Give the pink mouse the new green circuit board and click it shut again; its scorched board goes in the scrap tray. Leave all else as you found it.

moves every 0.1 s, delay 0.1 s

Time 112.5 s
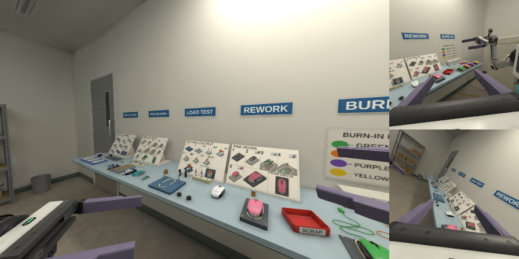C503 R571524316451507587577458547128e627589241 L473548312595507530531495405128e392604251 E496504

hold
B503500504
B512500516
B525501531
R499501503 L499501502 B537502545
B545502557
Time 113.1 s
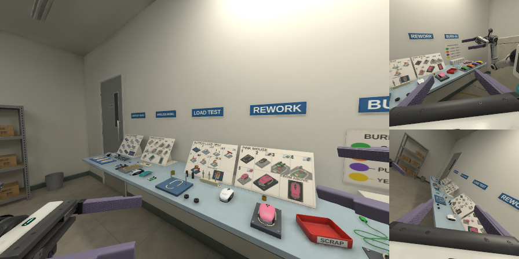C503 R571524316451507587577458547128e628589237 L473548312595507530531496405128e393604251 E496504

R499500501 L499501500 B550502565
L499500500 B553503568
B554504568
R499500500 B551503565
B545503557
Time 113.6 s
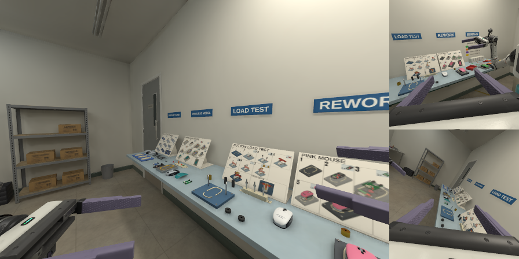C503 R571524316451507587577458547128e628588235 L473548312595507530531495405128e393604250 E496504

B536502547
B526501534
L501500499 B514500519
B504500504
R502499497 L501499499 B501500492
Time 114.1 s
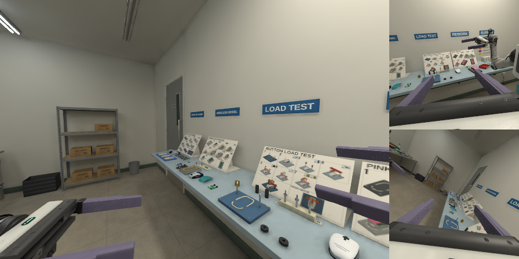C503 R570524316451507587577458547128e627588241 L473548312595507530530495405128e392604250 E496504

B503500484
B506500476
L501501500 B508500469
L501500500 B510500461
B512499454
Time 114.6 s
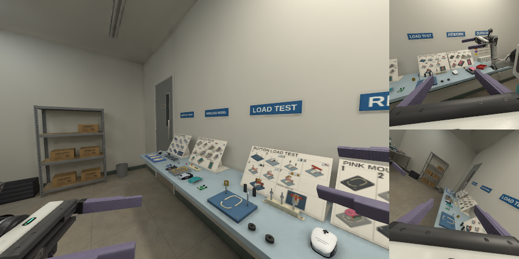C503 R571524316451507587577458547128e627589243 L473548312595507530531495405128e392604249 E496504

B514499447
R501500500 L501500500 B515499441
B516499436
B517499431
B518499427
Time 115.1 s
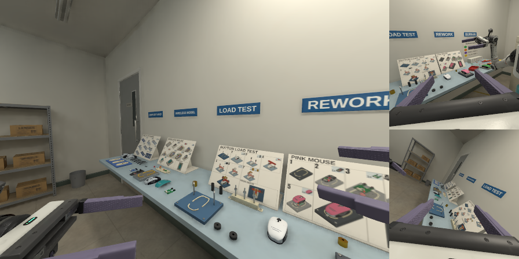C503 R571524316451507587577458547128e626589244 L473548312595507530531495405128e391604247 E496504

B519499424
B520499422
B520498420
B520498420
R501500499 L501500500 B520499420
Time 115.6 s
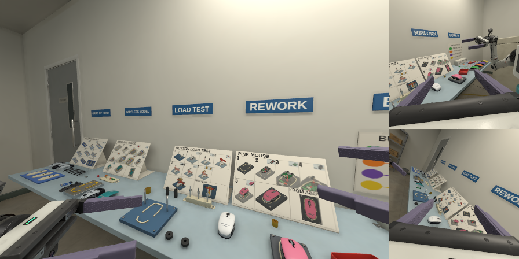C503 R571524316451507587577458547128e626589244 L473548312595507530530495405128e391604246 E496504

B520499421
B519498423
B518498426
B518499429
L499500500500500500500 B517499433
